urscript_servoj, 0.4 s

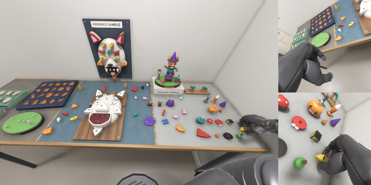R joints 98 133 -113 99 80 -34 -14, 136 -704 18, -6 -18 -98, 94 -35 0, 8, tips 15 31 124, 15 64 125, 7 44 70, -10 40 62, -21 39 56. L joints 86 117 -65 136 93 -66 23, 273 418 225, 0 0 -100, -100 0 0, 24, tips 15 -20 124, 15 -74 125, 6 -44 74, -10 -40 66, -21 -39 59. Torso joints 294. Base. Camera 85 -30 551, 69 -27 -67, -35 -94 1
servoj([1.7047, 2.3146, -1.9646, 1.7244, 1.4047, -0.5915, -0.2387]) # right
rq_move(233) # right
set_thumb([0.015, 0.031, 0.124]) # right
set_index([0.015, 0.064, 0.125]) # right
set_middle([0.007, 0.044, 0.070]) # right
set_ring([-0.010, 0.040, 0.062]) # right
set_little([-0.021, 0.039, 0.056]) # right
servoj([1.4933, 2.0491, -1.1336, 2.3792, 1.6149, -1.1585, 0.3968]) # left
rq_move(190) # left
set_thumb([0.015, -0.020, 0.124]) # left
set_index([0.015, -0.074, 0.125]) # left
set_middle([0.006, -0.044, 0.074]) # left
set_ring([-0.010, -0.040, 0.066]) # left
set_little([-0.021, -0.039, 0.059]) # left
set_torso([0.294])
set_base([0.000, 0.000, 0.0000])

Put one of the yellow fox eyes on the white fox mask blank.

servoj([1.6934, 2.3213, -1.9434, 1.7383, 1.4073, -0.6040, -0.2340]) # right
rq_move(255) # right
set_thumb([0.016, 0.040, 0.122]) # right
set_index([0.016, 0.056, 0.123]) # right
set_middle([0.007, 0.044, 0.065]) # right
set_ring([-0.010, 0.041, 0.057]) # right
set_little([-0.021, 0.039, 0.053]) # right
set_thumb([0.015, -0.019, 0.124]) # left
set_index([0.016, -0.074, 0.125]) # left
set_middle([0.006, -0.044, 0.075]) # left
set_ring([-0.010, -0.040, 0.065]) # left
